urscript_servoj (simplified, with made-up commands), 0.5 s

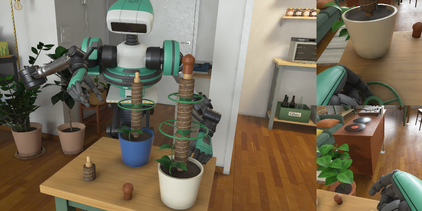R joints 69 55 -45 128 48 -76 98, 548 -105 262, 24 59 -77, 92 -39 -1, 43, tips 15 7 125, 15 86 125, 6 44 74, -10 40 66, -21 39 60. L joints 16 34 -1 104 54 -61 18, 550 248 16, 2 -49 -87, -100 -3 -1, 21, tips 15 -20 124, 15 -69 126, 6 -43 74, -10 -40 66, -22 -39 59. Torso joints 156. Base. Camera 1390 81 516, -95 5 -30, 4 100 4
right: servoj([1.2076, 0.9644, -0.7845, 2.2384, 0.8342, -1.3179, 1.7068])
right: rq_move(141)
right: set_thumb([0.015, 0.007, 0.125])
right: set_index([0.015, 0.086, 0.125])
right: set_middle([0.006, 0.044, 0.074])
right: set_ring([-0.010, 0.040, 0.066])
right: set_little([-0.021, 0.039, 0.060])
left: servoj([0.2812, 0.6010, -0.0094, 1.8219, 0.9393, -1.0616, 0.3139])
left: rq_move(198)
left: set_thumb([0.015, -0.020, 0.124])
left: set_index([0.015, -0.069, 0.126])
left: set_middle([0.006, -0.043, 0.074])
left: set_ring([-0.010, -0.040, 0.066])
left: set_little([-0.022, -0.039, 0.059])
set_torso([0.156])
set_base([0.000, 0.000, 0.0000])

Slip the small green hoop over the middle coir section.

right: servoj([0.9856, 1.0153, -0.8758, 2.1383, 0.4859, -1.1486, 1.8944])
right: rq_move(140)
right: set_index([0.015, 0.086, 0.126])
right: set_middle([0.007, 0.044, 0.074])
right: set_ring([-0.010, 0.040, 0.065])
left: servoj([0.2814, 0.6004, -0.0106, 1.8196, 0.9389, -1.0605, 0.3128])
left: rq_move(244)
left: set_thumb([0.016, -0.034, 0.122])
left: set_index([0.017, -0.055, 0.122])
left: set_middle([0.006, -0.043, 0.071])
left: set_ring([-0.010, -0.040, 0.063])
left: set_little([-0.021, -0.040, 0.057])
